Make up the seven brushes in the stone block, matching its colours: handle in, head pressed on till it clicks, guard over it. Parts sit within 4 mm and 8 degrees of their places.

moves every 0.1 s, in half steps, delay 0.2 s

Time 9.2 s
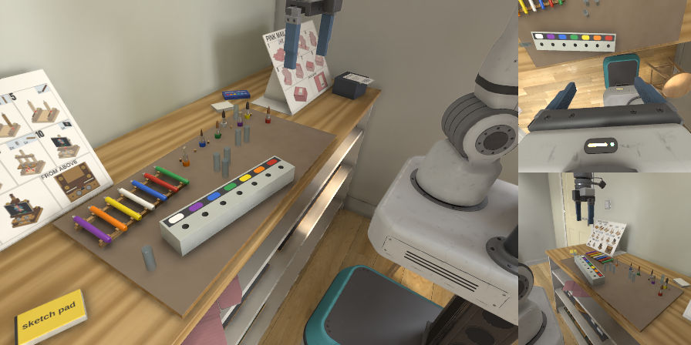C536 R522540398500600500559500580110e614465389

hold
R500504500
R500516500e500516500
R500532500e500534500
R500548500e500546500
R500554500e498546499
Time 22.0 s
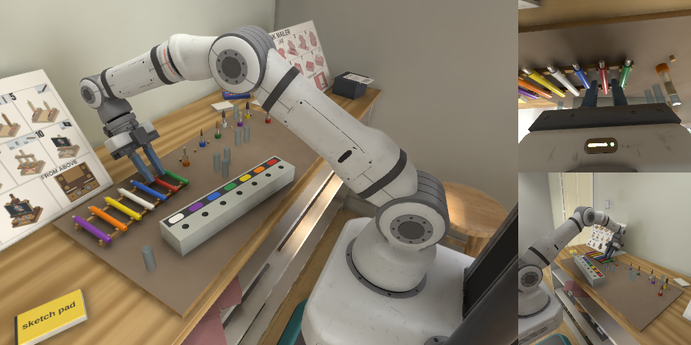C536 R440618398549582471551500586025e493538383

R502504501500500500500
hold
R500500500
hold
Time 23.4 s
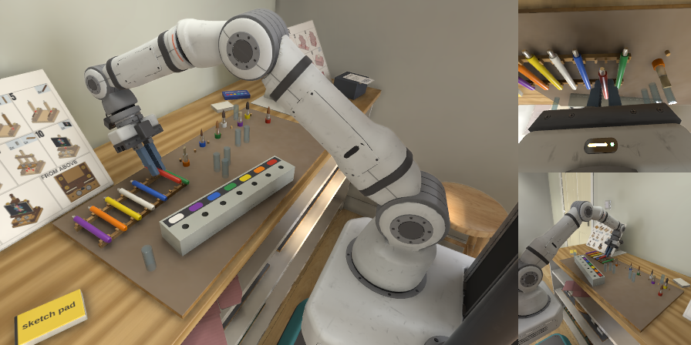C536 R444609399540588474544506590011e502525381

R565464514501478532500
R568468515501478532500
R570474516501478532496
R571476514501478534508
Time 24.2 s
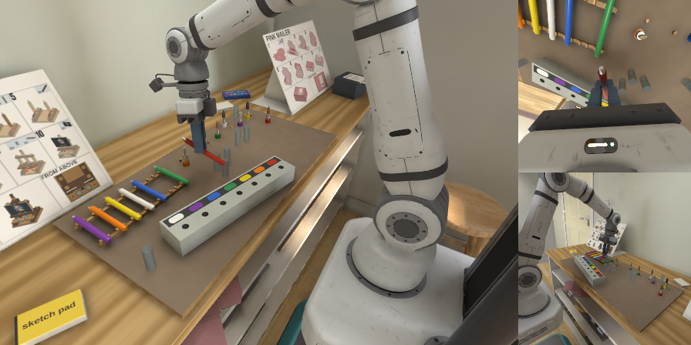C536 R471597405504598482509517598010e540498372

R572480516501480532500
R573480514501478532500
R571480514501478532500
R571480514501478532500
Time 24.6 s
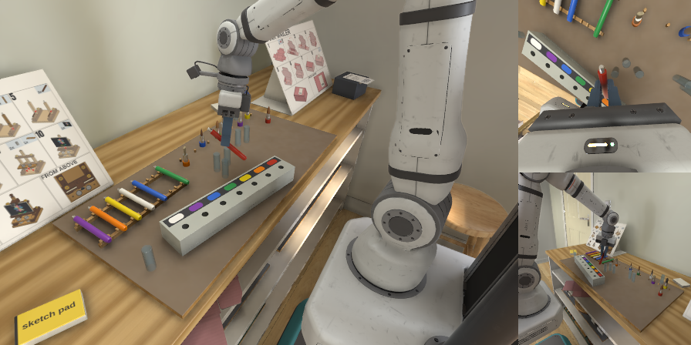C536 R485593408484597482491517598010e557492365

R570482516501478532500
R570482516501478532500
R570484516501478532500
R573484514501478532500
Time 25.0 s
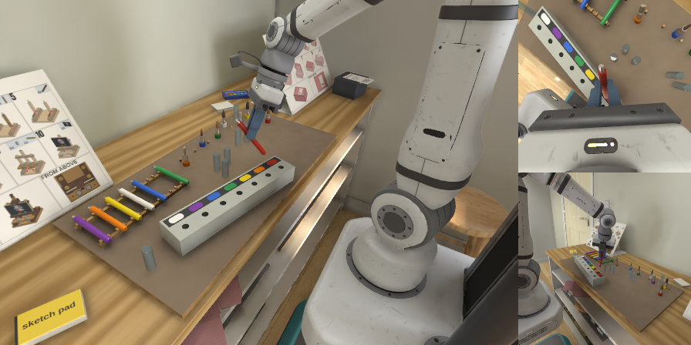C536 R500589411466591479473512596011e568491358

R573486514501476532500
R569492513501478532500
R553506511501482525500
R533518507499486516500
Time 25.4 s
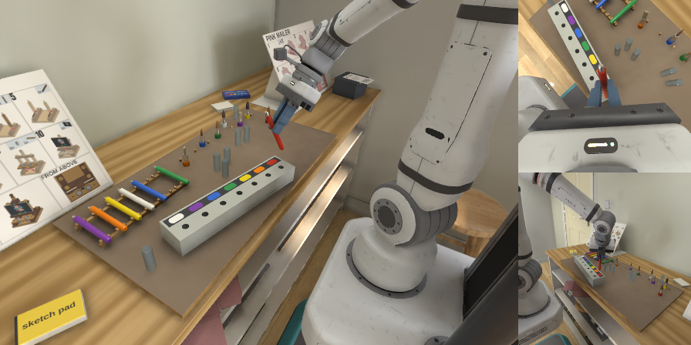C536 R514587414449582473458503591011e572490355

R515516504500492508500
hold
hold
hold
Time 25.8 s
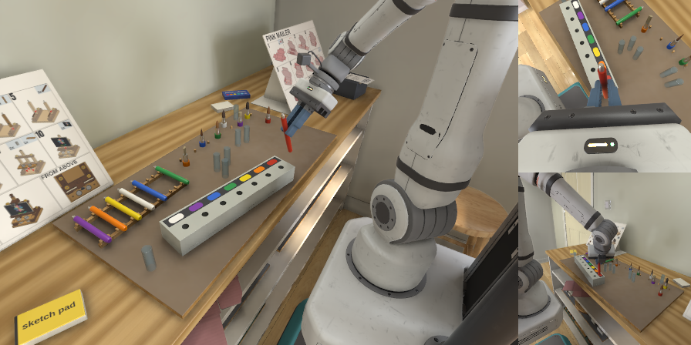C536 R519589415444577470452500588011e571491359

hold
R499502496499500502500
R498502491496500507500
R499504489493500510500
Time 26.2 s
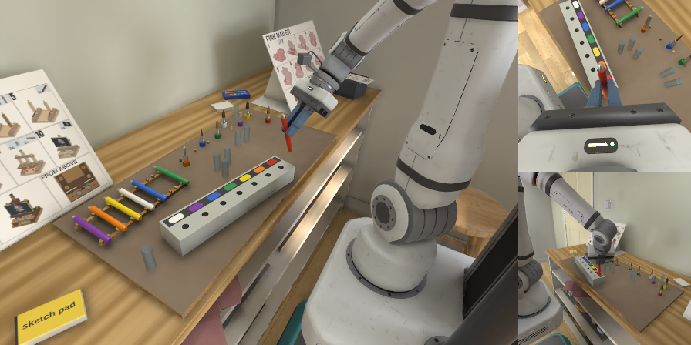C536 R519589415444577470452500588011e571491358

R499504489492500512500
R497504489493500510500
R497504487495500511500
R497504489495500511500
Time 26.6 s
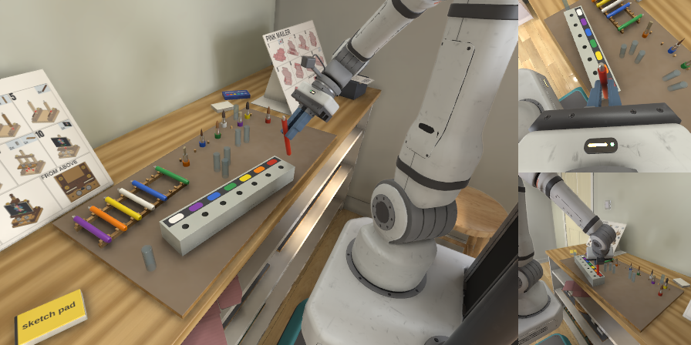C536 R518590413439572467452500588011e571491361

R499504489494500513500
R499504489493500510500
R499504489493500510500
R497502489495500511500
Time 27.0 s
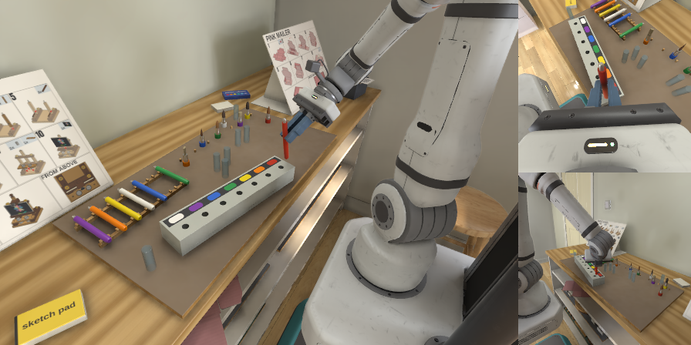C536 R518591411433565464452500588011e570491363

R498496493
R499490496497500503500
R501486498
R501488498499500502500
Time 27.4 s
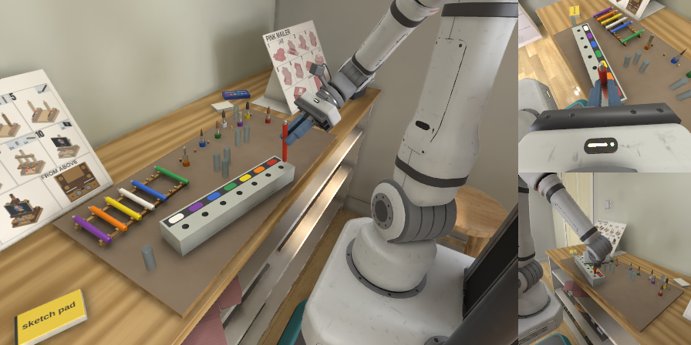C536 R517590409430561462452500588011e570491364

R501496498
R500506500
R499512502
R500514500
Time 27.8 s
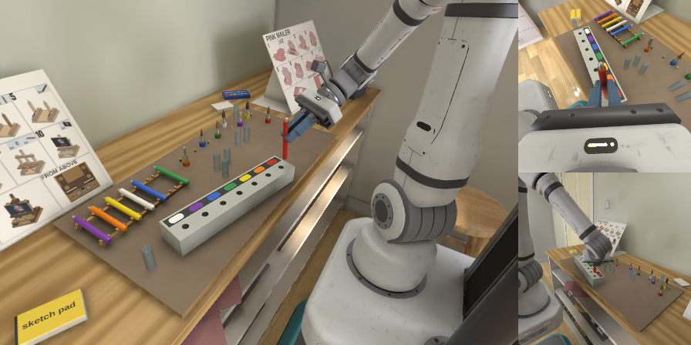C536 R518590409430560462452500588011e571491363

R500512500
R500512500
R500512500
R500512500
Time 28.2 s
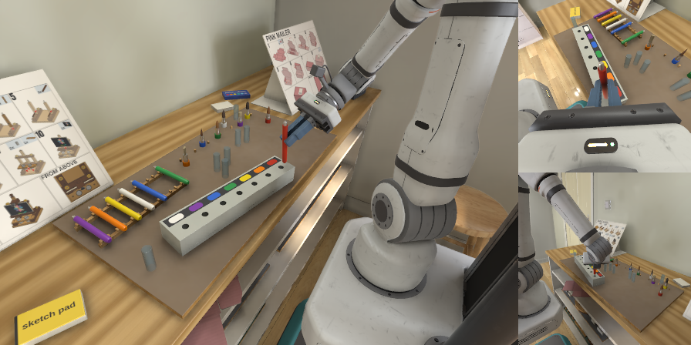C536 R517592409430560462452500588011e570491366

R500512500
R500512500
R500512500
R500512500
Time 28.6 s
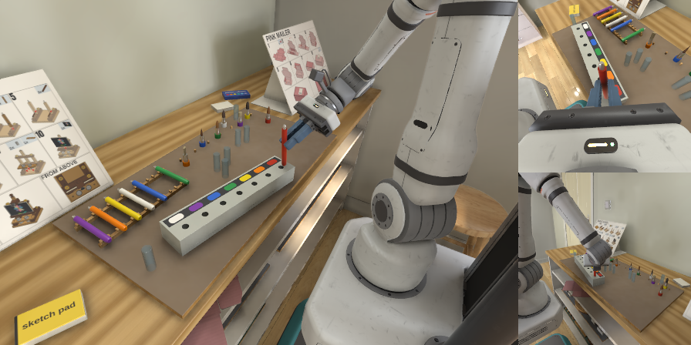C536 R517595409430560462452500588012e570492368

R500514500
R500500500
hold
hold
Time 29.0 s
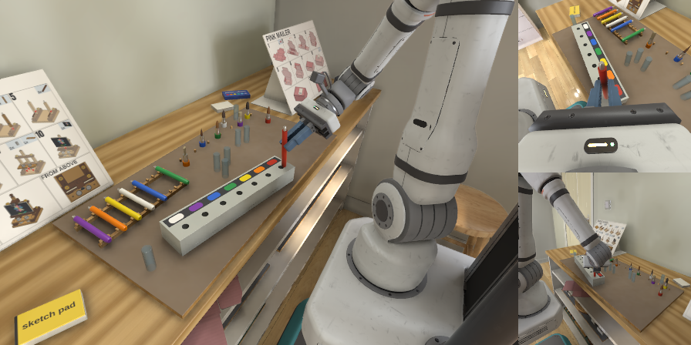C536 R518595409429559462452500588012e570492369

hold
hold
hold
R500494500
R500490500
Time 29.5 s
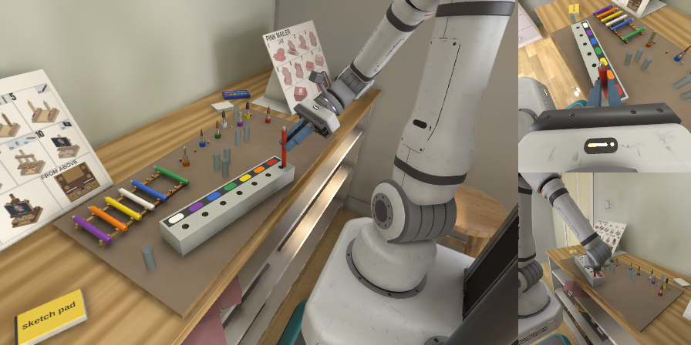C536 R517595409430560462452500588012e570492368

hold
R500496500
hold
hold
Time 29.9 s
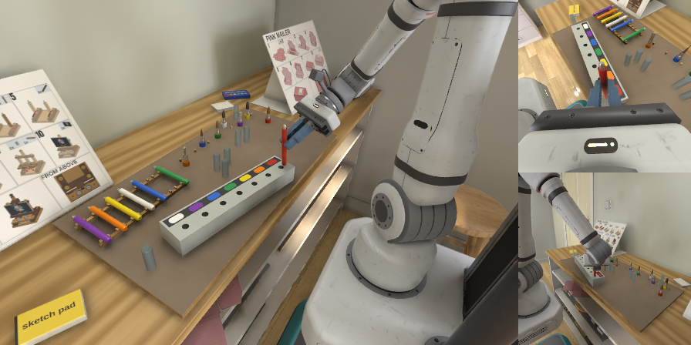C536 R517594409430560462452500588012e570491367

hold
R500502500
R500508500
R500512500
R502512501
R502512501
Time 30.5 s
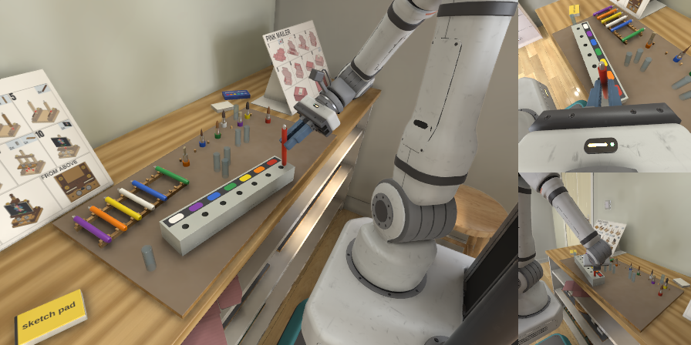C536 R517595409430560462452500588012e570492368

R500516500
R500500500501500498500
hold
hold
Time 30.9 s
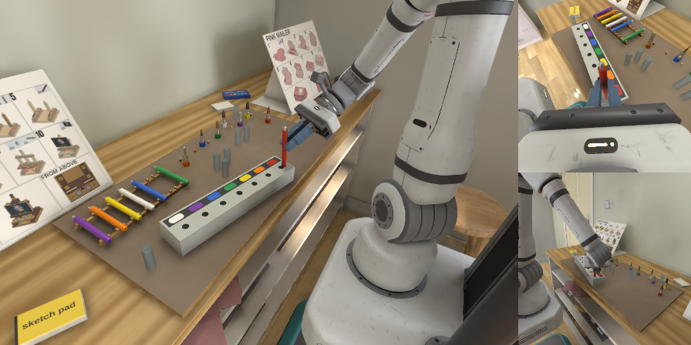C536 R518595409428558461452499588012e570492370

hold
hold
hold
R500494500
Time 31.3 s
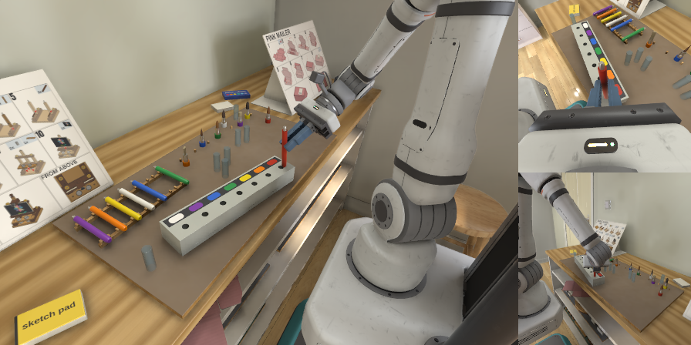C536 R518595409429560462452499588012e570492369

R500490500
hold
R500496500
hold
hold
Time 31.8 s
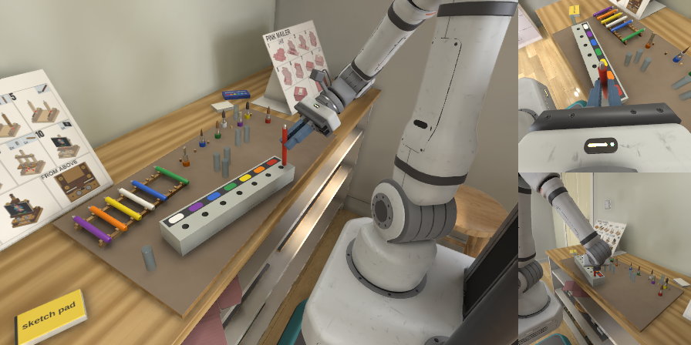C536 R518594409429560462452499588012e570492367

hold
R500502500
R498508499
R498512499
R498512499
R498510499501500498500
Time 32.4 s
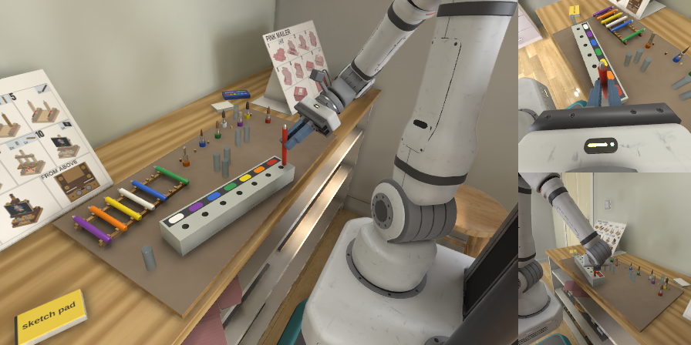C536 R517595409429559462452499588012e570492369

R500516500
R500500500500500500500
R500500500501500498500
R498500499
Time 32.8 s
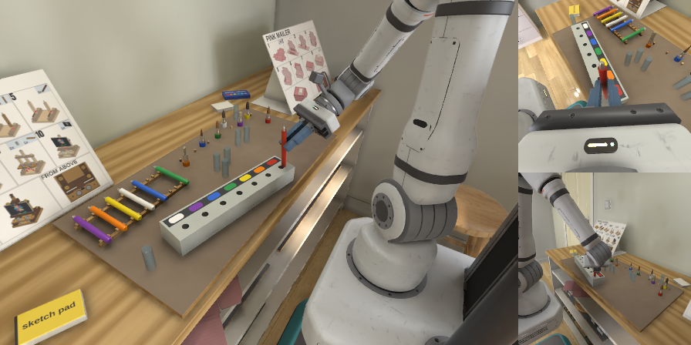C536 R517595409429559462452499588012e570492370

hold
hold
hold
R500496500
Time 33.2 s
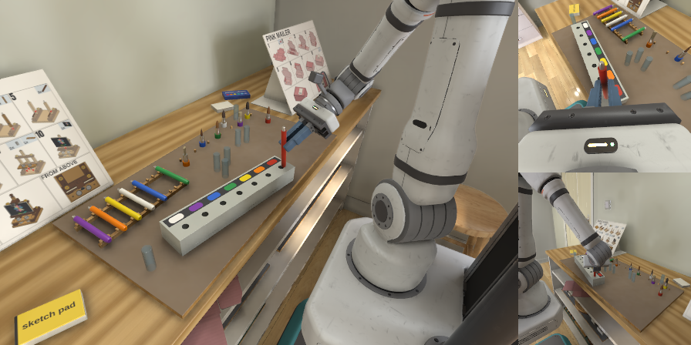C536 R517595409430560462452500588012e570492369

R500490500
hold
hold
hold
hold
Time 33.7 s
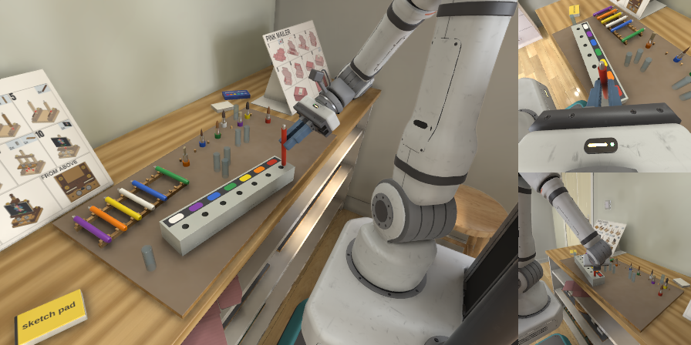C536 R517594409430560462452500588012e570492367

R504502501
R505506504
R505508504
R502510501
R500512500
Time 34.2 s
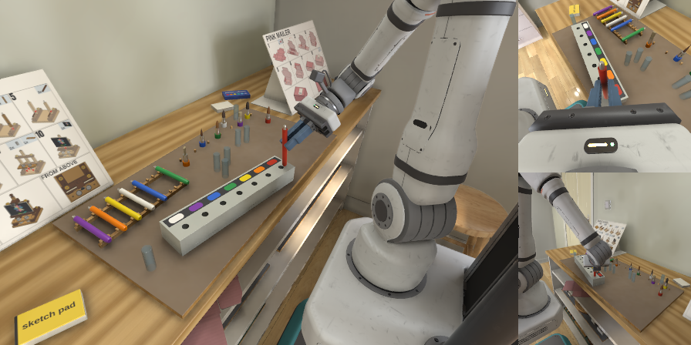C536 R518595409429560462452500588012e570492369

R500514500
R500500500
hold
hold
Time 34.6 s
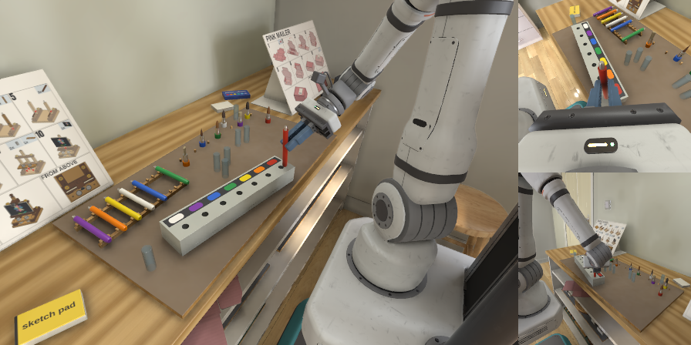C536 R518595409429559461452500588012e570492370

hold
hold
hold
R500494500
R500490500
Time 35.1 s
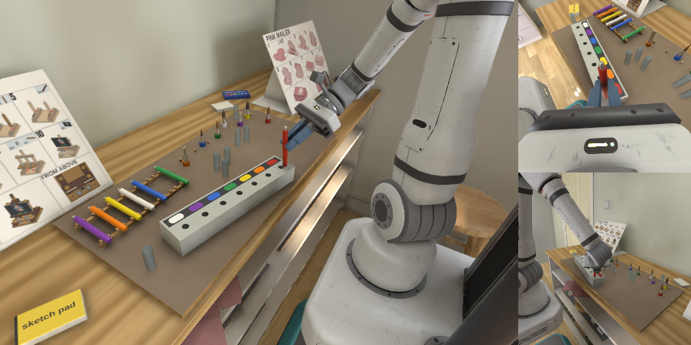C536 R518595409430560462452500588012e570492369

hold
R500496500
hold
hold
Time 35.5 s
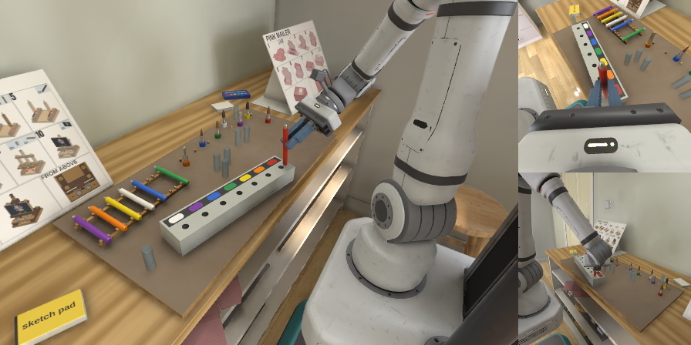C536 R518594409430560462452500588012e570492368

R501502498
R499504496
R499506496
R499510496
R499512498
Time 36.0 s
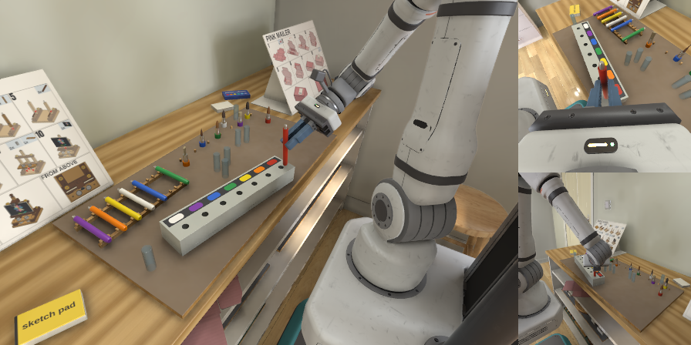C536 R518594409429560462452500588012e570492368

R500512500
R500500500
hold
hold
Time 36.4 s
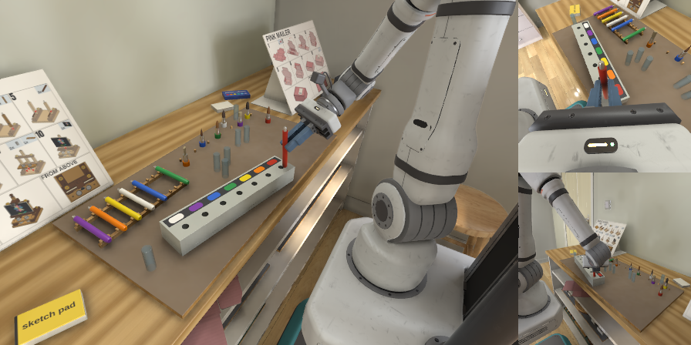C536 R518595408429559462452499588012e570492369

hold
hold
hold
R500494500
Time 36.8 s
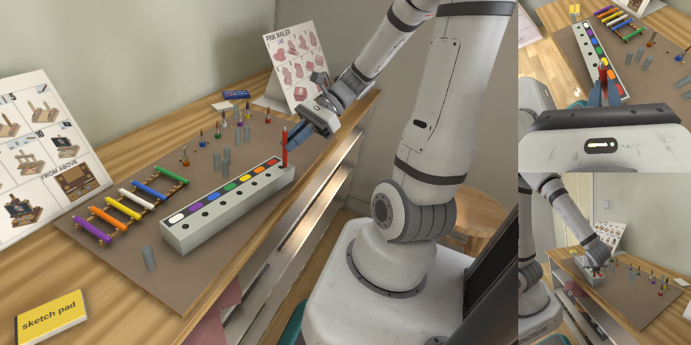C536 R518595408429560462452500588012e570492368

R500490500
R500490500
hold
hold
hold
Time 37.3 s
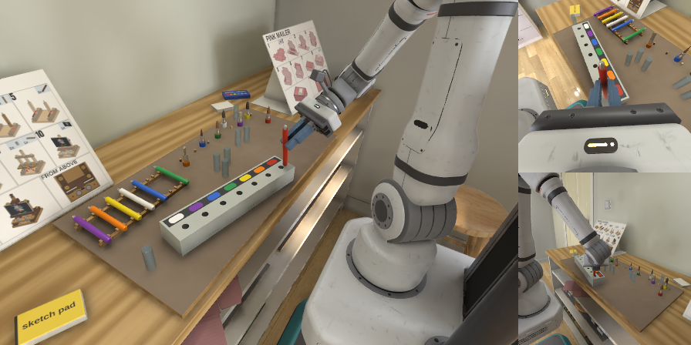C536 R518594408430560462452500588012e570491367

R499502502
R496504505
R496506507
R496508505
R499512502
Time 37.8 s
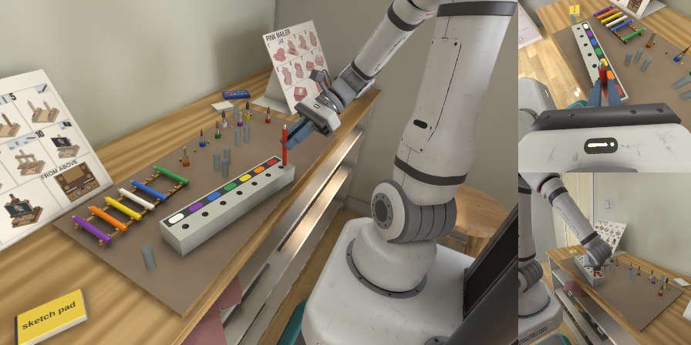C536 R517594409430560462452500588012e570492368

R500512500
R500500500
hold
hold
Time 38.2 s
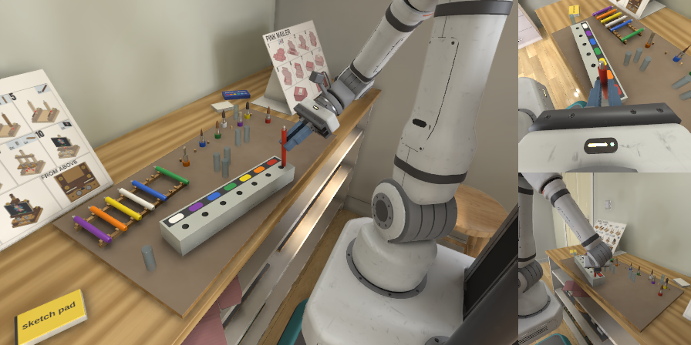C536 R517595410429559462452499588012e570492370

hold
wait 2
R500494500
R500490500
hold
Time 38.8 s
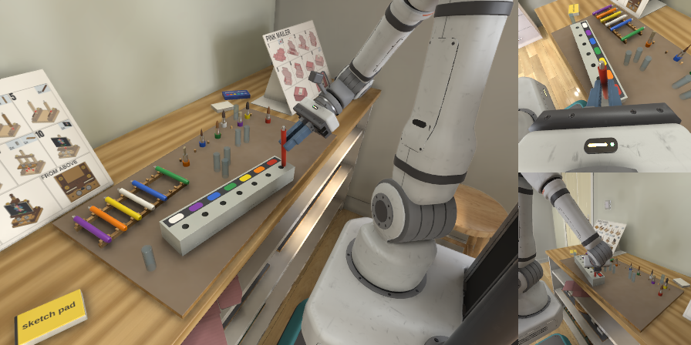C536 R517595409429560462452500588012e570492369

hold
hold
hold
R499502498
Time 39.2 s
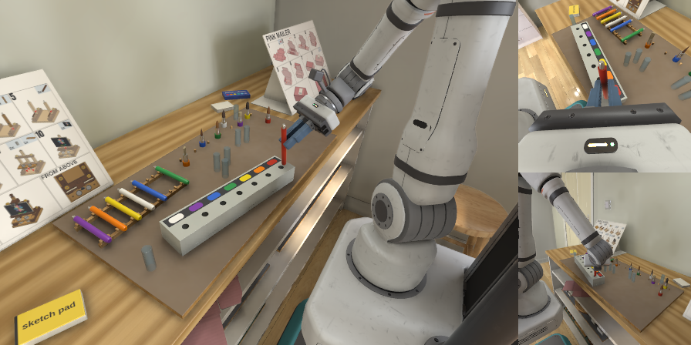C536 R517594409430560462452500588012e570492368

R497504495
R496506493
R499508496
R500510500
R501512502
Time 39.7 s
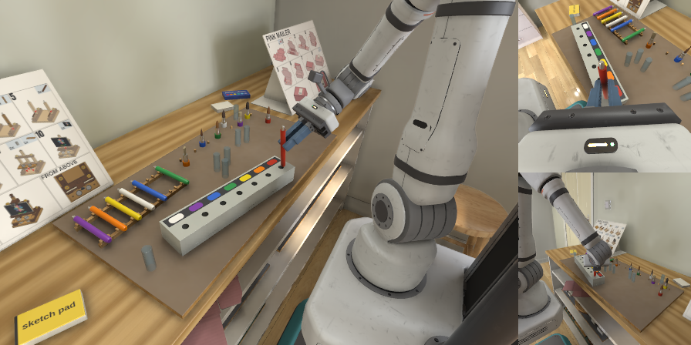C536 R517595408430560462452500588012e570492368

R501516502
R500500500
R498500499
hold
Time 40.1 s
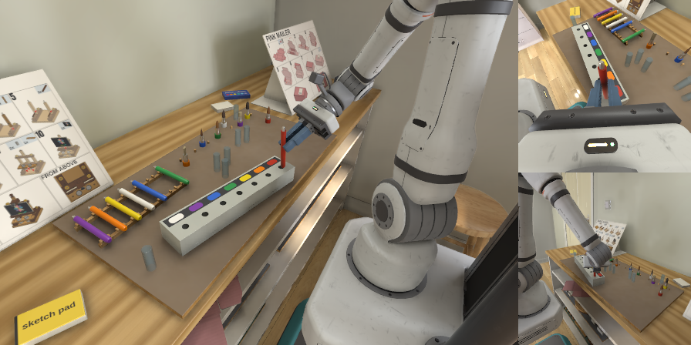C536 R517595409429558461452500588012e569492370

hold
hold
hold
R499494502
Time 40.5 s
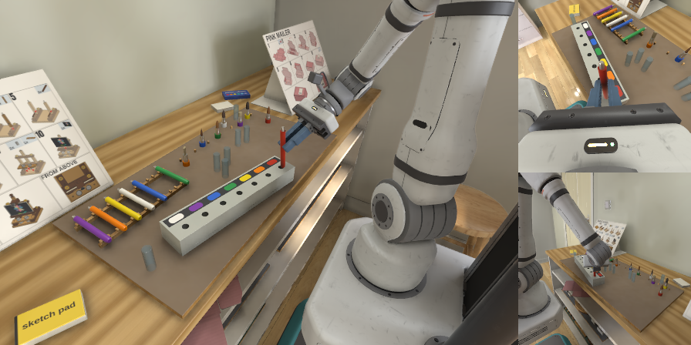C536 R517595408430560462452500588012e569492368

R499490502
hold
R501496498
hold
hold
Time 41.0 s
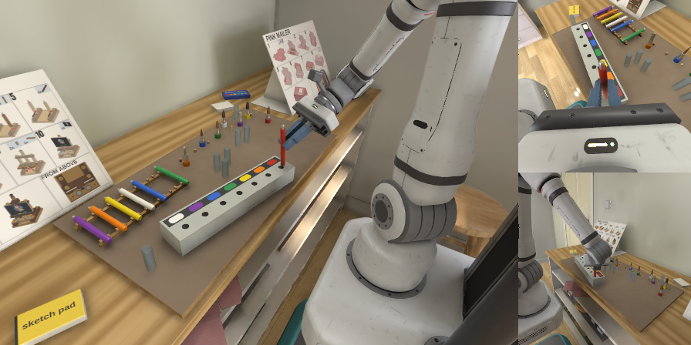C536 R517594409430560462452500588012e570492367

hold
R501502502
R505502504
R509502505
R511504505
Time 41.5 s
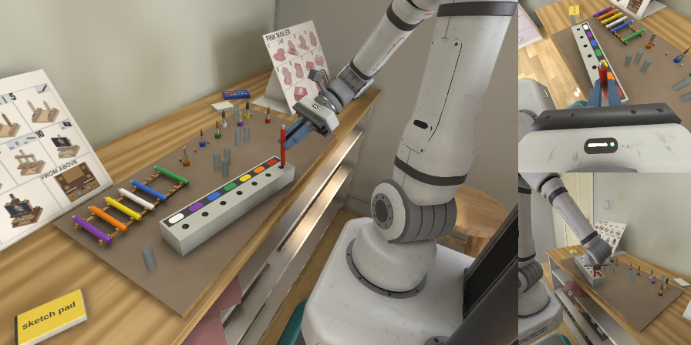C536 R517594409429560462452500588012e570492368

R507506504
R503508503
R500510500
R500512500
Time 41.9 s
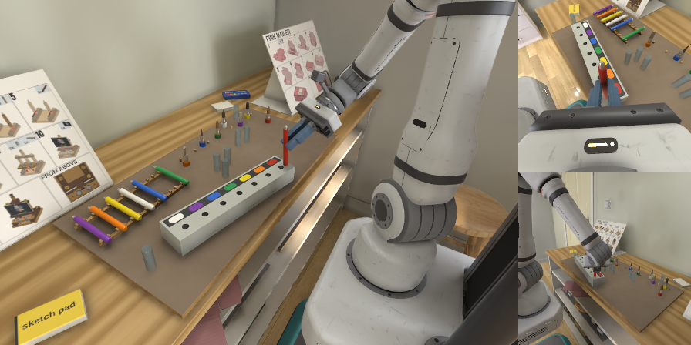C536 R519595410429560462452500588012e570492369

R500500500500500500500
hold
hold
hold
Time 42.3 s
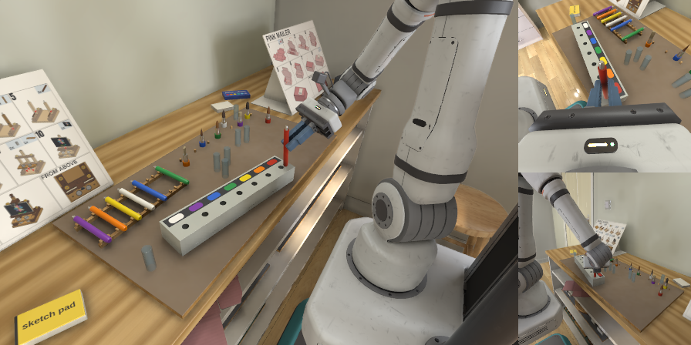C536 R519595410429559462452499588012e570492369

hold
hold
R500496500501500498500
R500490500
hold
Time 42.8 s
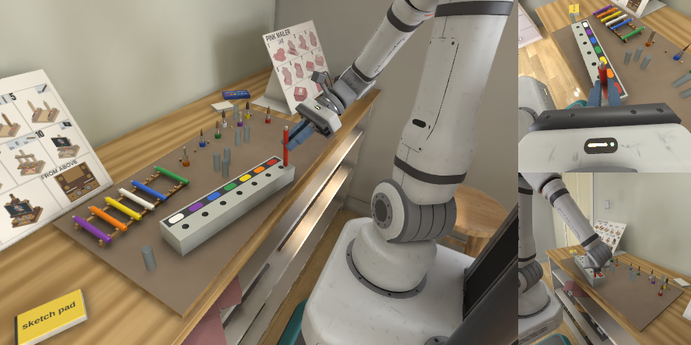C536 R519595410429559462452499588012e570492369

hold
hold
R496496499496500507500
R493492496492500514500
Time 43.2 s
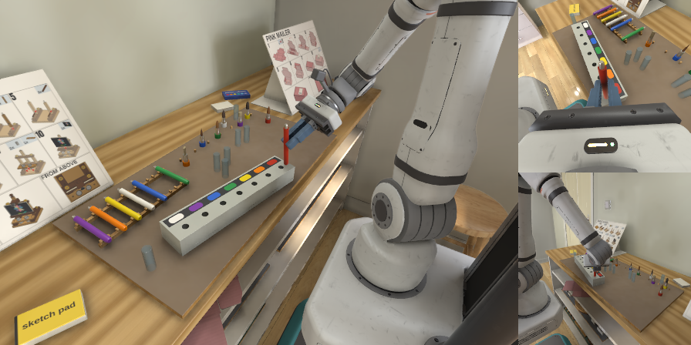C536 R519594410430560462452500588012e570492368

R490496497489500516500
R493500496492500512500
R496502499496500507500
hold
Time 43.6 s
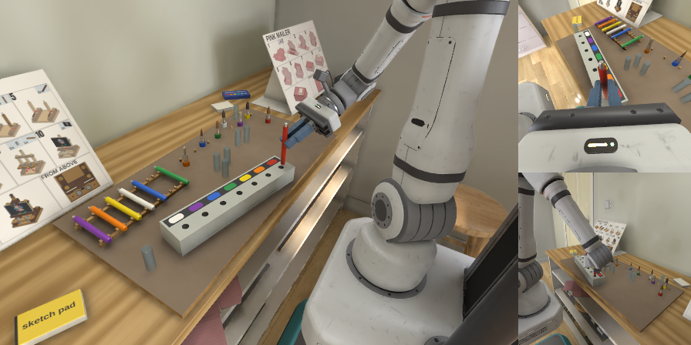C536 R517593409425551459452500588012e570492373

R500500500
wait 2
R500502500
R500504500
R501508498
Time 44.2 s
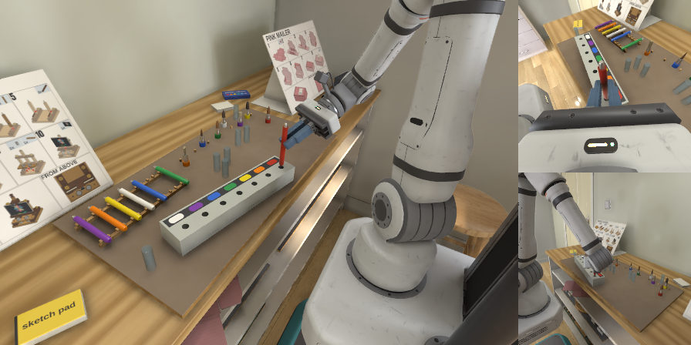C536 R517593409424550459452500588012e570493374

R501510498
R500512500
R500512500
R500512500
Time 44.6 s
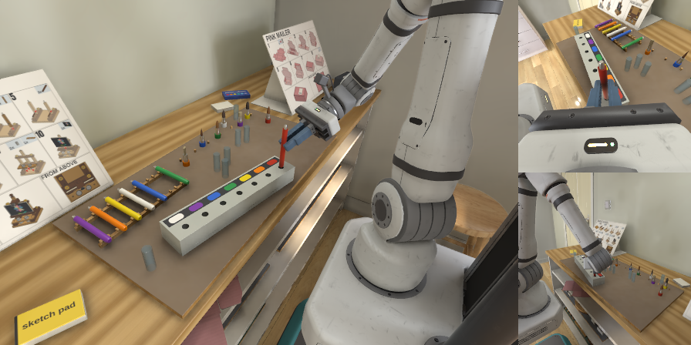C536 R517595409424550459452500588012e569493375

R500512500
R500512500
R500512500
R500512500
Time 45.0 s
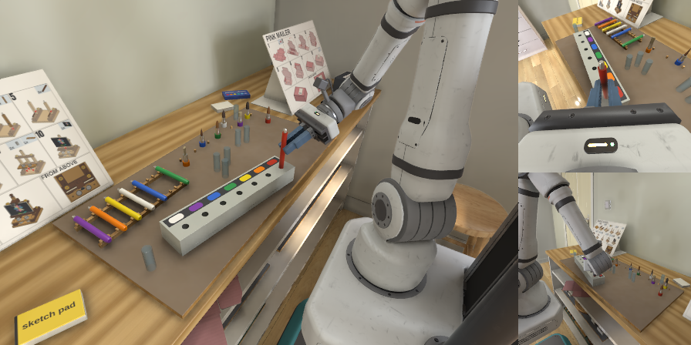C536 R517598409424550458452500588012e569494378

R500512500
R500512500
R500512500
R500512500
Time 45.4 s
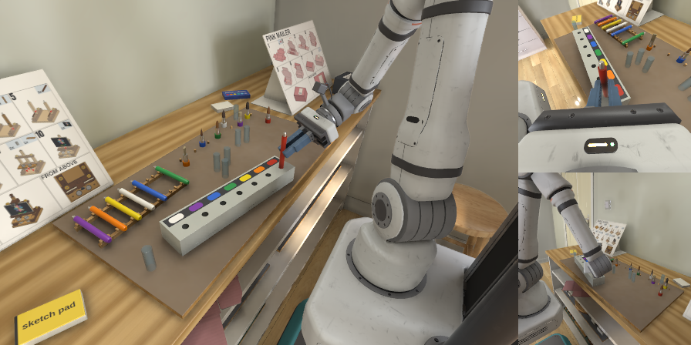C536 R517600409424550458452500588012e569494380

R500512500
R500512500
R500512500
R500508500
